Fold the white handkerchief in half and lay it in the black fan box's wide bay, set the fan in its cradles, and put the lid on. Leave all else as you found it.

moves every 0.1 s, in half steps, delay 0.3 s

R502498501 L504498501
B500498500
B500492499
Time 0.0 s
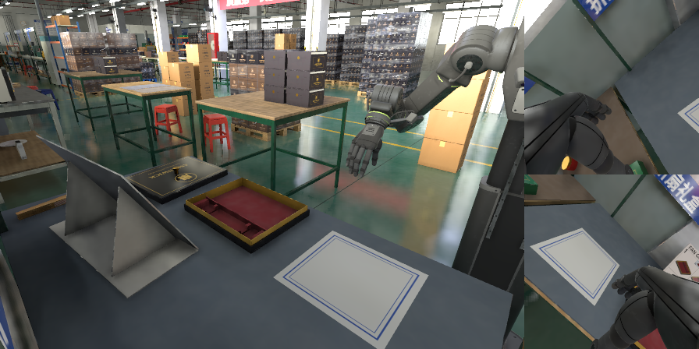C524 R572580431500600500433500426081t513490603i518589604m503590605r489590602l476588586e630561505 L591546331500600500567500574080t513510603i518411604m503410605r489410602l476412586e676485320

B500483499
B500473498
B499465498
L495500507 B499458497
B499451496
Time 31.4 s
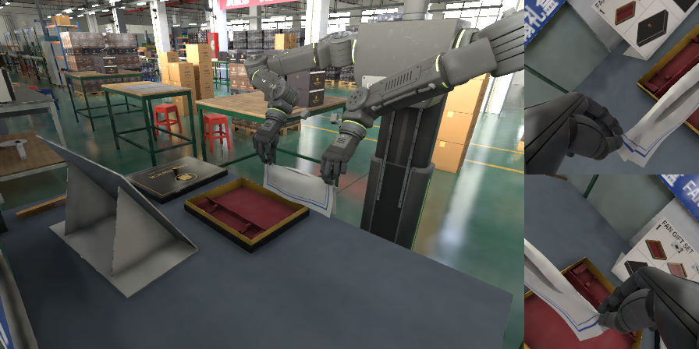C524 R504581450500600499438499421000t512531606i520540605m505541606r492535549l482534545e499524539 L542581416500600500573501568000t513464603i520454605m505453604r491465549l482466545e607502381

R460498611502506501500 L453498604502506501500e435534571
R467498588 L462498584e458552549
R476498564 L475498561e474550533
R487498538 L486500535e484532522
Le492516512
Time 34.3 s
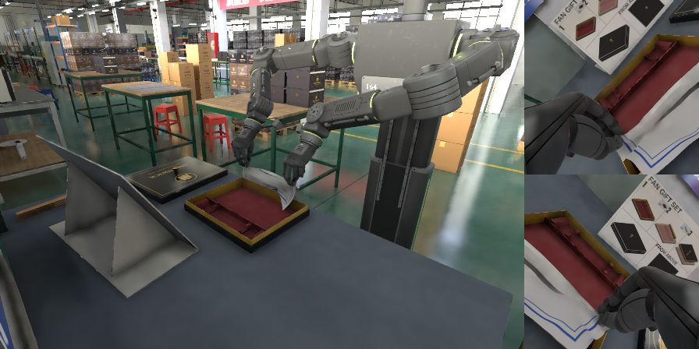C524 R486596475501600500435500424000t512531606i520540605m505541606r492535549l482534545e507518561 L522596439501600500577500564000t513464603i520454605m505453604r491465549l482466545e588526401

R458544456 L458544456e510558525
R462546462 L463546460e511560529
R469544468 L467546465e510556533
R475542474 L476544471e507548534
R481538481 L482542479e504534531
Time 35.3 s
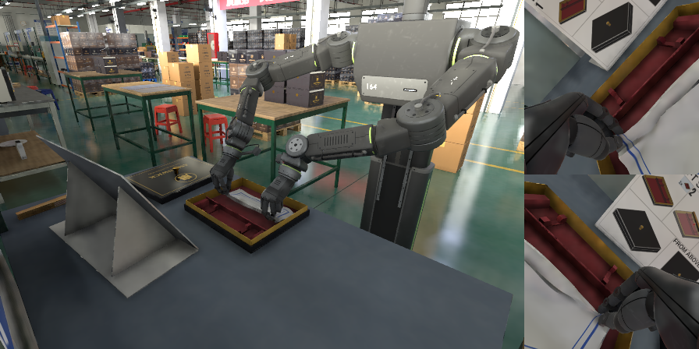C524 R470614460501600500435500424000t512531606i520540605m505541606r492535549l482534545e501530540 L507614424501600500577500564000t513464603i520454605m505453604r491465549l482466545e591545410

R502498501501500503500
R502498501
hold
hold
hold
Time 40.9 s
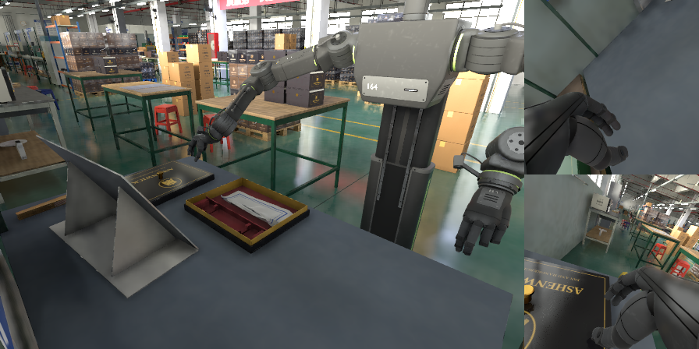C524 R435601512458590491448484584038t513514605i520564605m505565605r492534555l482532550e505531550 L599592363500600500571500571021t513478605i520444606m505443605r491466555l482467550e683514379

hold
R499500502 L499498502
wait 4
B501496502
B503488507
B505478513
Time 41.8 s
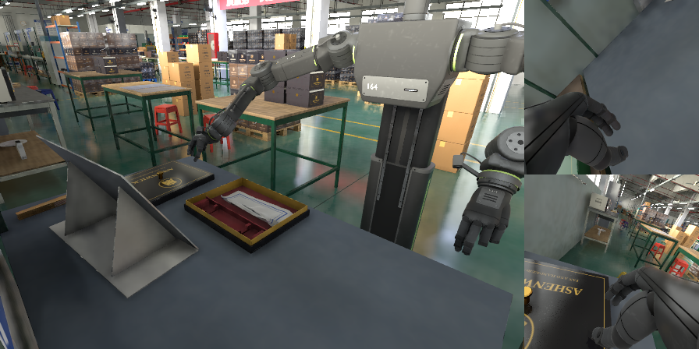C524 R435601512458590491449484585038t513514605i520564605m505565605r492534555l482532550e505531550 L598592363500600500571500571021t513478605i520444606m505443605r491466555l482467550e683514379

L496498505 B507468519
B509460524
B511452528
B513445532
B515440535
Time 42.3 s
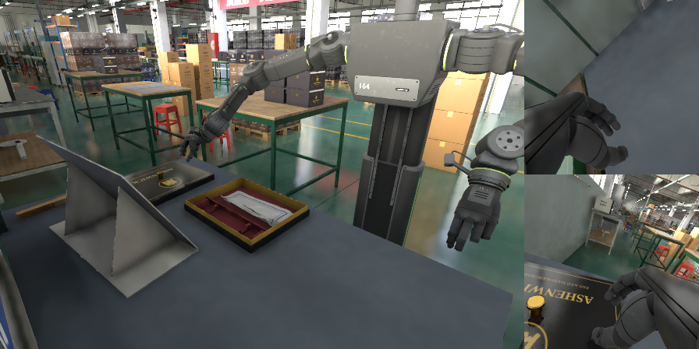C524 R426601510458590490446484582038t513514605i520564605m505565605r492534555l482532550e497531551 L596592367500600500568500574021t513478605i520444606m505443605r491466555l482467550e680514385

B516436538
B516433540
B517431541
R501498503 B517432540
B516434539
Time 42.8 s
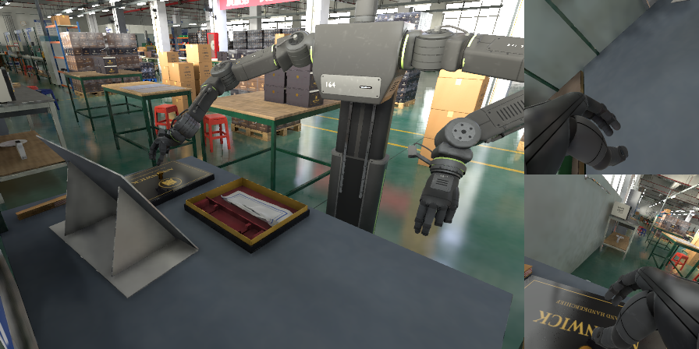C524 R399601501460590485436484575038t513514605i520564605m505565605r492534555l482532550e466531550 L585592380500600500558500581021t513478605i520444606m505443605r491466555l482467550e667514407

B515437537
B514441535
B513447531
B511454527
B509462523
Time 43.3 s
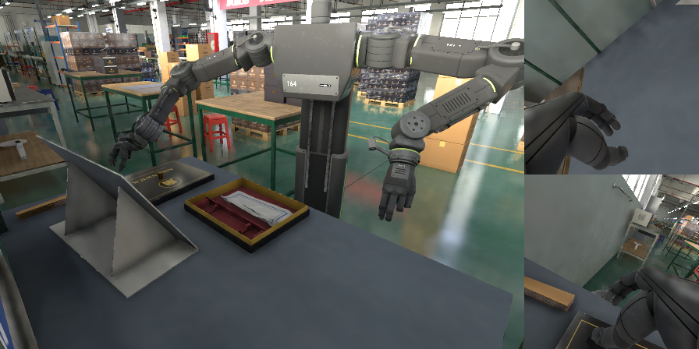C524 R370601487463590479426484566038t513514605i520564605m505565605r492534555l482532550e429531545 L570592393500600500546500589021t513478605i520444606m505443605r491466555l482467550e648514432

B506470518
B504480512
B502490506
hold
hold
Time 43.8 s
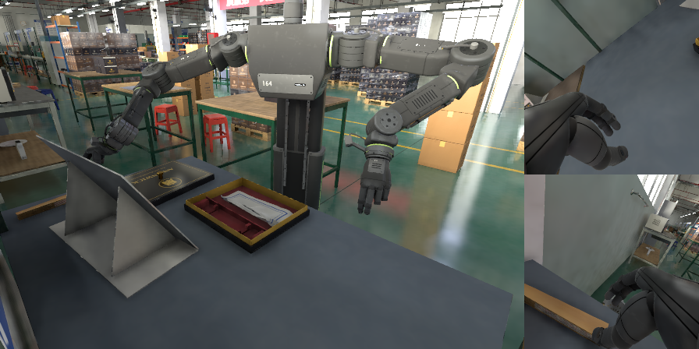C524 R353601476464590476421484559038t513514605i520564605m505565605r492534555l482532550e405531539 L561592400500600500539500592021t513478605i520444606m505443605r491466555l482467550e634514447

hold
hold
hold
R492504504491500497500t500498500i500502500m500502500
R485508501483500494500
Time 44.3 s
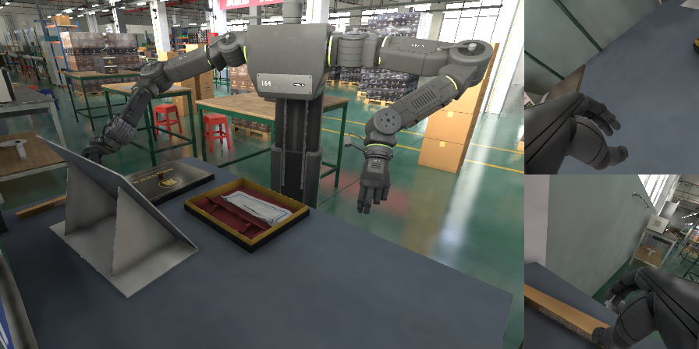C524 R353601475464590476420484558038t513514605i520564605m505565605r492534555l482532550e403531538 L561592400500600500538500592021t513478605i520444606m505443605r491466555l482467550e633514448

R463510483479500493500
R443510461484500492500
R430518444489500496500
R432526440494500498500
R450536455
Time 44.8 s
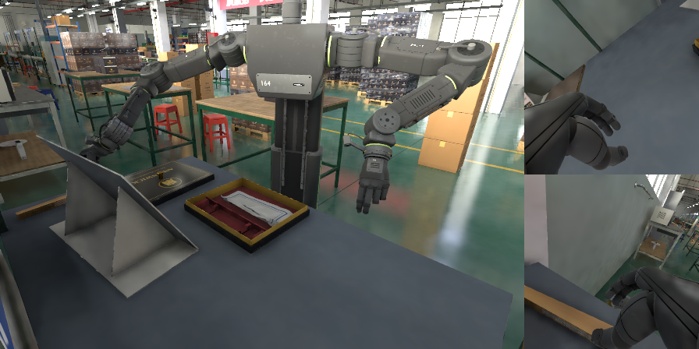C524 R349602474467589469420492559042t512512605i520566605m506567605r492534555l482532550e403531538 L561592400500600500538500592021t513478605i520444606m505443605r491466555l482467550e633514448

R473538474
R490528492
hold
hold
hold
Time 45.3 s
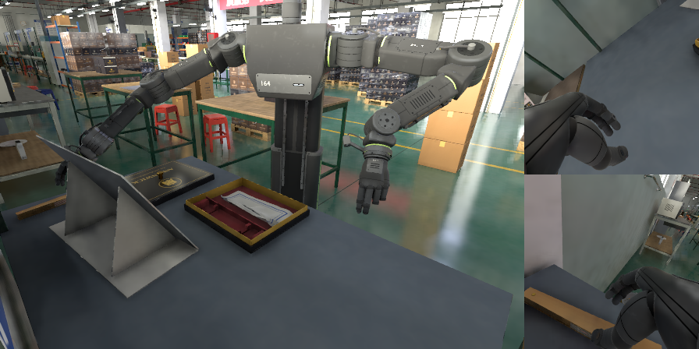C524 R338609464469589466420495560042t512512605i520566605m506567605r492534555l482532550e406538524 L561592400500600500538500592021t513478605i520444606m505443605r491466555l482467550e633514448

hold
R503514499
R504532499
R504546499
R504546499
R504532499
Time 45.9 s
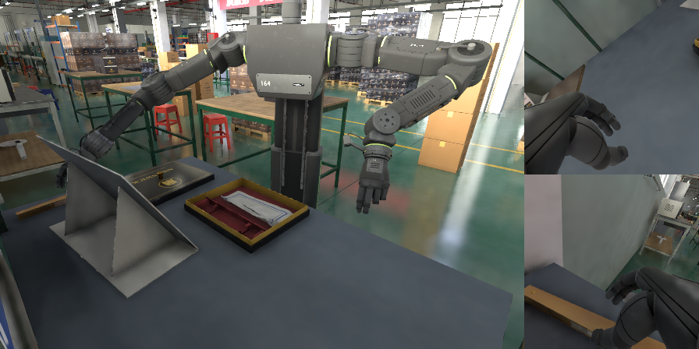C524 R338610464469589466420495560042t512512605i520566605m506567605r492534555l482532550e408540522 L561592400500600500538500592021t513478605i520444606m505443605r491466555l482467550e633514448

R504516501
hold
Rt500503500i500497500m500497500
Rt500506500i500495500m500495500
Ri500495500m500495500
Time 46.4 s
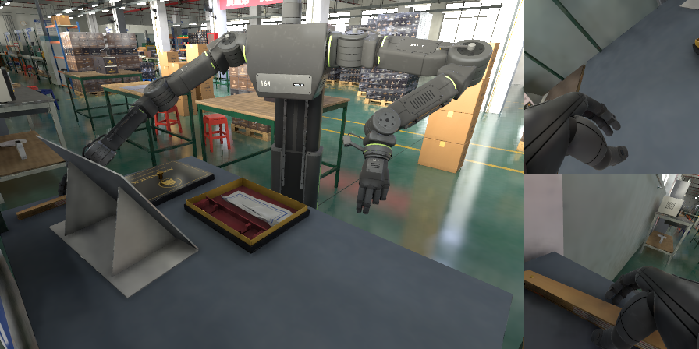C524 R338618464469589466420495560042t512512605i520566605m506567605r492534555l482532550e411544518 L561592400500600500538500592021t513478605i520444606m505443605r491466555l482467550e633514448

Rt500505500i500494500m500495500
Rt500504500i500495500m500495500
Rt500504500i500495500m500495500
Rt500504500i500494500m500495500
Rt500505500i500494500m500495500
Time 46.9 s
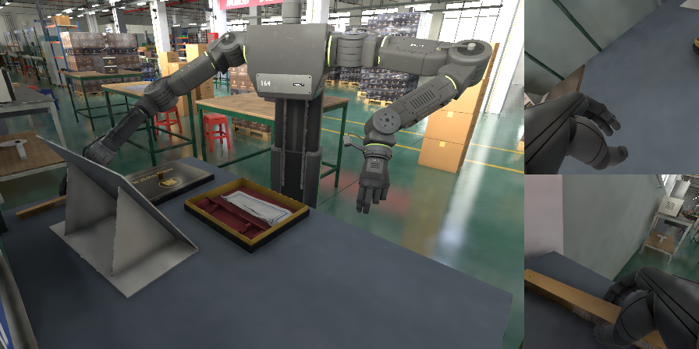C524 R338618464469589466420495560031t513518605i520561605m505561605r492534555l482532550e411544518 L561592400500600500538500592021t513478605i520444606m505443605r491466555l482467550e633514448

Rt500500499i500499500m500494500
Rt500503499i499498499m500499499
Rt501509498i499496498m500497498r500500498l500501499
Rt501512498i499495499l500500498
Rr500500497
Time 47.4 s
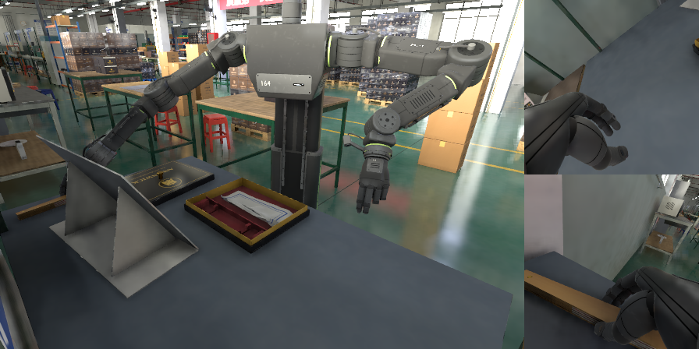C524 R338618464469589466420495560022t513520605i521555606m506555606r492534555l482532550e411544518 L561592400500600500538500592021t513478605i520444606m505443605r491466555l482467550e633514448

R501498503t501510498i499495499m499496499l501500498
Rt501509498r500500498l501500498
Ri499494498r500500498
Rr500500498l500500498
hold
Rt500509498r500500498l500500498
R501488503
R501472503
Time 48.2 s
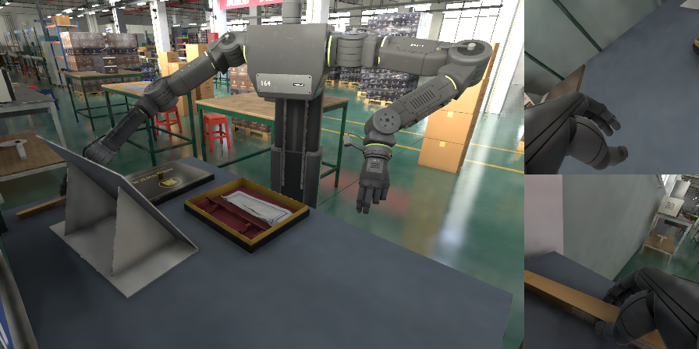C524 R338618464469589466420495560021t513522605i520555605m505555605r492534551l483533546e411544518 L561592400500600500538500592021t513478605i520444606m505443605r491466555l482467550e633514448

R501442503r500501498l500501499
R501412503e466450543
R514404522500494500500
R535422557500486500500
R558450590499476502500
R573474612499472502500m500496498r499501499l500501499
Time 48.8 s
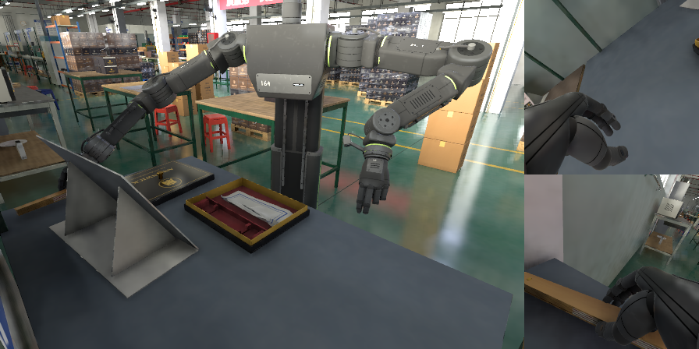C524 R338611464468589466420495560021t512522605i520555605m505555605r492534548l482534544e408540522 L561592400500600500538500592021t513478605i520444606m505443605r491466555l482467550e633514448

R581488621500468500500
R585496622500468500500
R591498616500464500500
R601500607500462500500
R615500584501458498500
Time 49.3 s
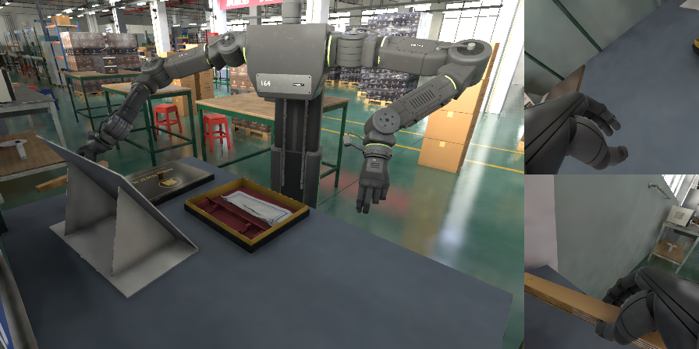C524 R348601480472588462413493548021t512522605i520555605m505555605r491535547l482535543e402526547 L561592400500600500538500592021t513478605i520444606m505443605r491466555l482467550e633514448

R629500555501456498500
R636500515500454500500
R636500479500456500500
R631502450500458500500
R624502429500462500500
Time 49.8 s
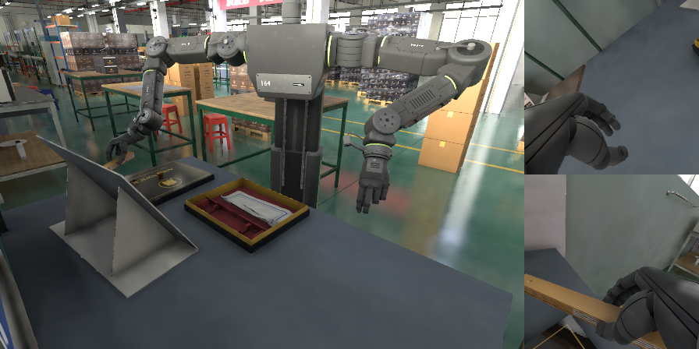C524 R369601499482588456403492523021t512522605i520555605m505555605r491535547l482535543e404509563 L561592400500600500538500592021t513478605i520444606m505443605r491466555l482467550e633514448

R619502418500464500500
R615500413497466501500
R614498410497466501500
R614498410497466501500e499570455
R614498410499466502500
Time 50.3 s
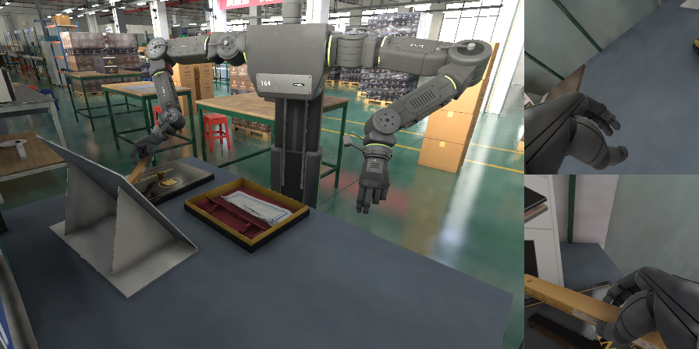C524 R395601491494588453401491495021t512522605i520555605m505555605r491535547l482535543e403512562 L561592400500600500538500592021t513478605i520444606m505443605r491466555l482467550e633514448

R614498410499466502500
R614500410500466500500
R614498410500466500500
R612498409498468499500
R612498409497468501500e522570419
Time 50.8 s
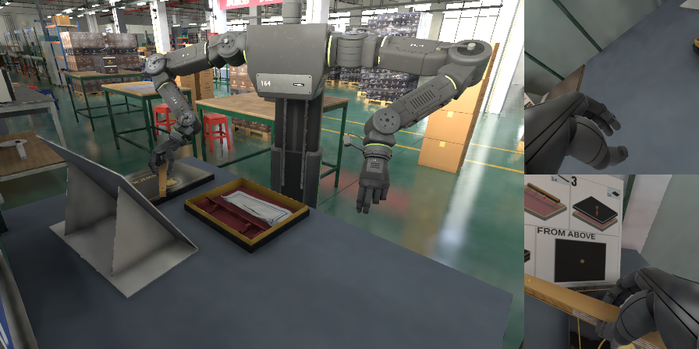C524 R419601472504588452405490472021t512522605i520555605m505555605r491535547l482535543e403526553 L561592400500600500538500592021t513478605i520444606m505443605r491466555l482467550e633514448

R612500409497468501500
R614500410499466502500
R614498410499466502500t502509498i500495499r500501500
R613496412499466502500e541548406
R605506418499468502500e544542409
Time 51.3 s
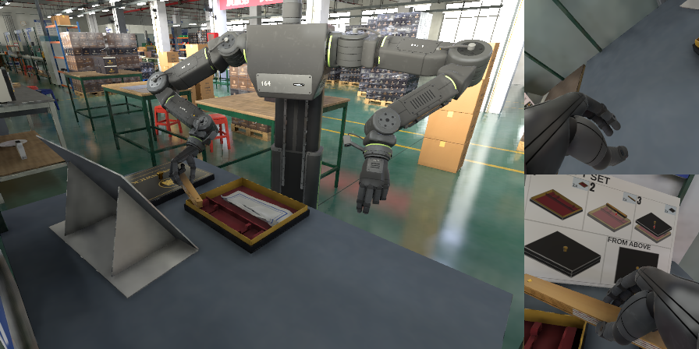C524 R442601454514588454413489451021t512522605i520555605m505555605r491535547l482535543e407542538 L561592400500600500538500592021t513478605i520444606m505443605r491466555l482467550e633514448

R592524428500472500500e545536420
R567540447500480500500e540532444
R538548471e529526470
R516542491
hold
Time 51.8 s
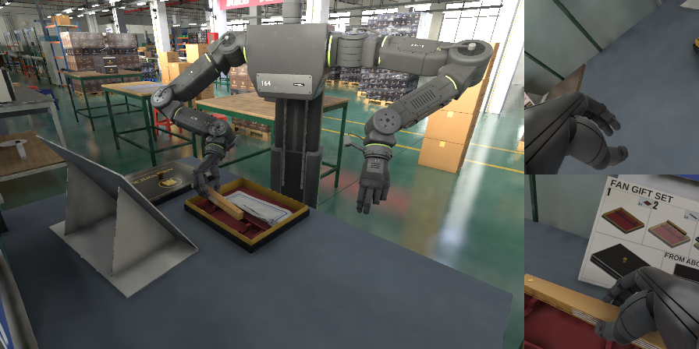C524 R465603436523588459427488433021t512522605i520555606m505555605r491536547l482535543e416552520 L561592400500600500538500592021t513478605i520444606m505443605r491466555l482467550e633514448

hold
hold
hold
hold
hold
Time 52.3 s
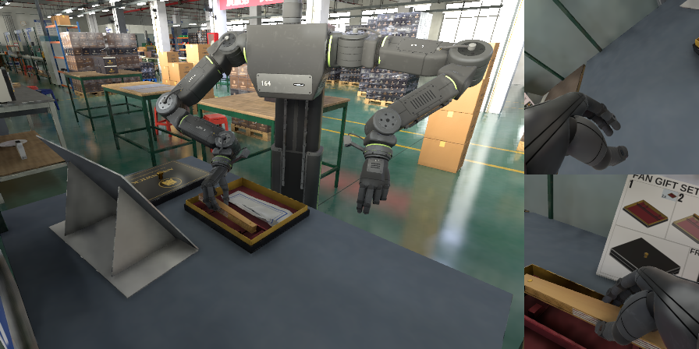C524 R470610433525588460430488430021t512522605i520555606m505555605r491536547l482535543e420556516 L561592400500600500538500592021t513478605i520444606m505443605r491466555l482467550e633514448

hold
R497500503
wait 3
R498508499495500496500
R497518497492502493500
R497524497t501510498m500497500
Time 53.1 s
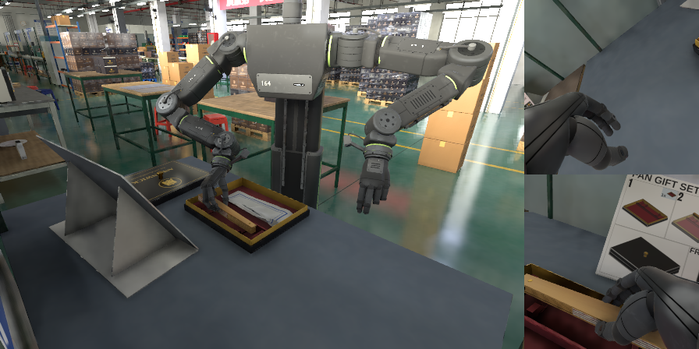C524 R470610433525588460430488430021t512522605i520555606m505555605r491536547l482535543e420556516 L561592400500600500538500592021t513478605i520444606m505443605r491466555l482467550e633514448

R498524499
R499522502497500497500
R499520502
R499516502
R498510499500500500500
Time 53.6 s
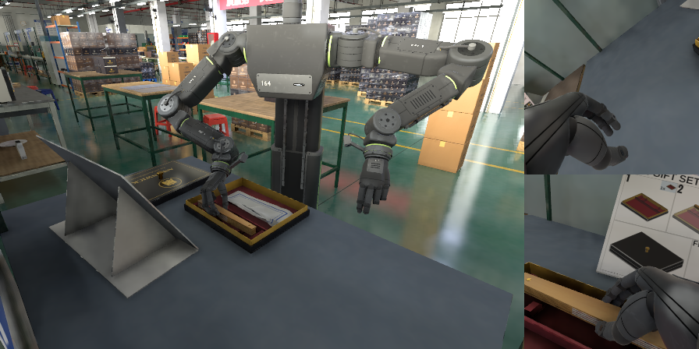C524 R469614432527586457429488431021t512522605i521555606m505555606r491536547l482535543e421558517 L561592400500600500538500592021t513478605i520444606m505443605r491466555l482467550e633514448

hold
hold
R502502501501500504500
R505500504499500508500
R505502504
R503504503
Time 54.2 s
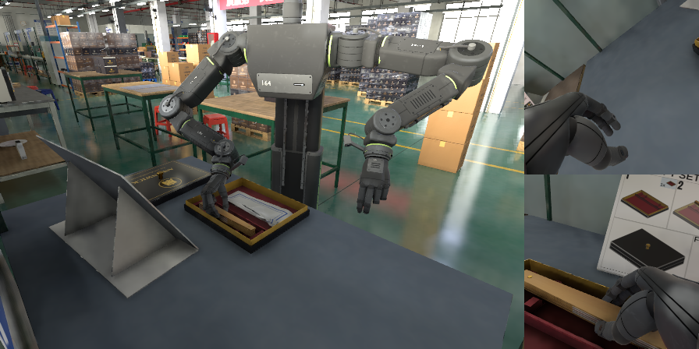C524 R469615432528585456429487431021t513522605i521555606m506555606r491536547l482535543e422559518 L561592400500600500538500592021t513478605i520444606m505443605r491466555l482467550e633514448

hold
hold
R501504503
Rt500508498i498493498m500495498
hold
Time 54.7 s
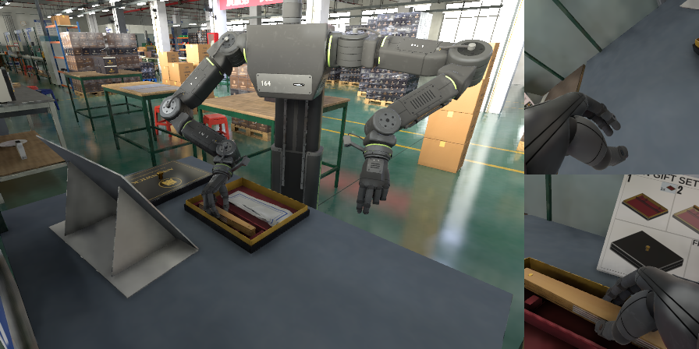C524 R470616432525586455429484431021t513522605i521555606m505556606r491536547l482535543e423559518 L561592400500600500538500592021t513478605i520444606m505443605r491466555l482467550e633514448

hold
R501500504
R499496504500498500500
hold
R499496502
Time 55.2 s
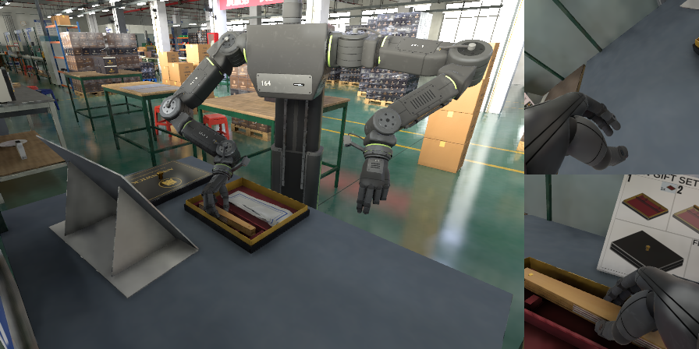C524 R470616432525586455429484431021t513522604i520555606m505555606r491536547l482535543e423559518 L561592400500600500538500592021t513478605i520444606m505443605r491466555l482467550e633514448

R501498503501500503500
R501502503503500503500
R501504503t500509498i500495499m500497499
R499506502e501498492
hold
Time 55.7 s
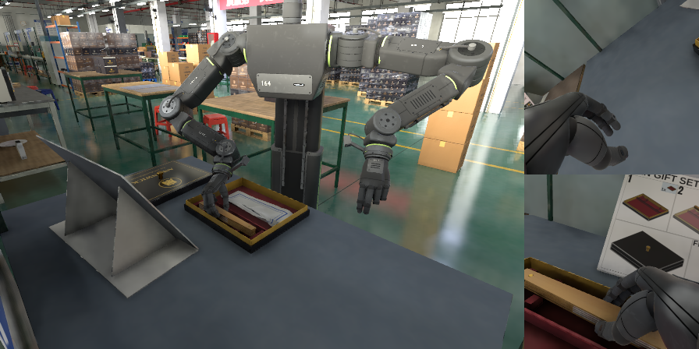C524 R470615432525586456430484430021t513522605i520555605m505555606r491536547l482535543e422559518 L561592400500600500538500592021t513478605i520444606m505443605r491466555l482467550e633514448

hold
hold
hold
R499500502t499504499i499497499m500498499
R501498503t499500500i500499500m500499500
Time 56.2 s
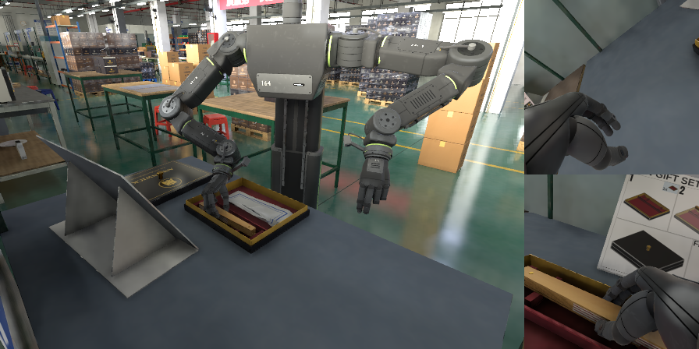C524 R470616432524587457430484430021t513522604i520556606m505556606r491536547l482535543e422559517 L561592400500600500538500592021t513478605i520444606m505443605r491466555l482467550e633514448

R501496504t500499500i500501500m500501500
Rt500498500i500502500m500502500
R501496504t500498500i500502500m500503500
Rt500498500i500502500
Rt500499500
hold
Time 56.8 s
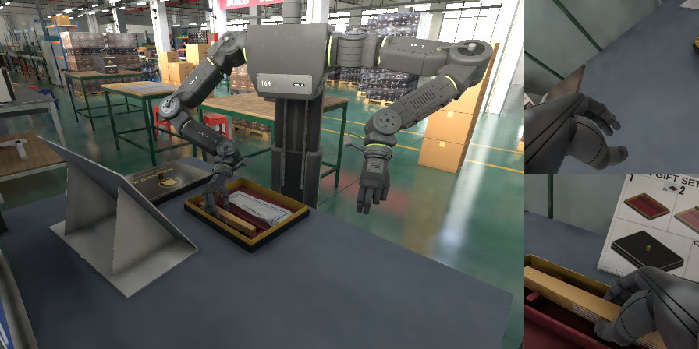C524 R470616433524587457430485430024t513521604i520558606m506557606r491536547l482535543e422559517 L561592400500600500538500592021t513478605i520444606m505443605r491466555l482467550e633514448

Ri500501500m500501500r500499501l500500501
Rr500500503l500499503
R499490502i500500499m500500499r500499503
R501472503
R498446506499498502500t500497500i500503500m500503500r500500502l500500501
R496420511499496502500m500503500r500500502l500500501e470466502
R483418526501486504500l500500501
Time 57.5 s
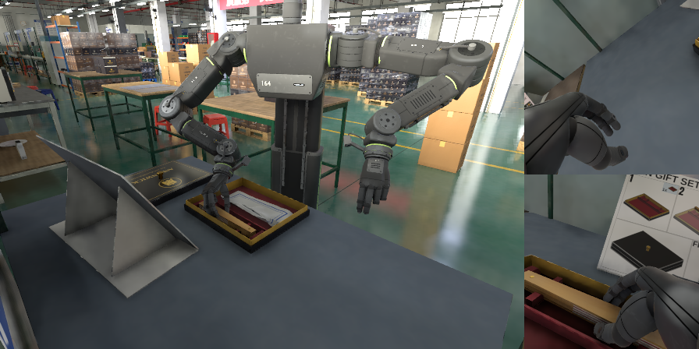C524 R470615433524587457430485430028t513519604i520560606m506560606r491535550l482534545e422559517 L561592400500600500538500592021t513478605i520444606m505443605r491466555l482467550e633514448

R461434546503474510500r500500502l500500501
R441460562506464515500l500500501
R429476571507458517500r500500502l500500501
R424488573507456517500l501500501
R423492575507454517500l501500501
